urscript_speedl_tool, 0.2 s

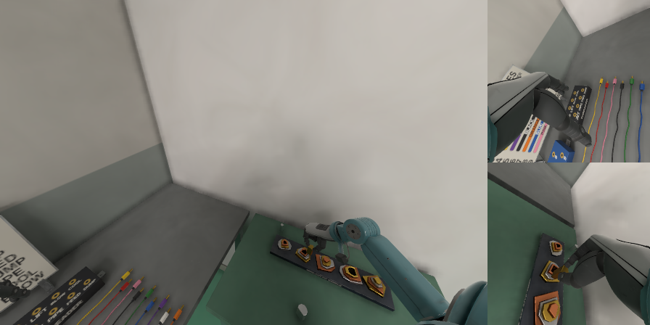R 260 592 381, 1 100 1, -61 0 79, 5, tips 15 32 124, 16 59 126, 7 45 63. L -471 433 113, 0 100 0, 42 0 -91, 96, tips 15 12 123, 21 -106 124, 4 -106 125. Base. Head -25 30. Camera 690, 0 50 87, 100 0 0

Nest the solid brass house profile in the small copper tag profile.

speedl(in_tool([0.001, 0.065, -0.001, -0.03, 0.02, -0.09]), a=5) # right
rq_move(255) # right
set_thumb([0.000, 0.000, 0.000]) # right
set_index([0.000, 0.000, 0.000]) # right
set_middle([0.000, 0.000, 0.000]) # right
speedl(in_tool([0.000, 0.000, 0.000, 0.00, 0.00, 0.00]), a=5) # left
rq_move(0) # left
set_thumb([0.000, 0.000, 0.000]) # left
set_index([0.000, 0.000, 0.000]) # left
set_middle([0.000, 0.000, 0.000]) # left
set_base([0.000, 0.000, 0.00])
set_head([0.00, 0.00])
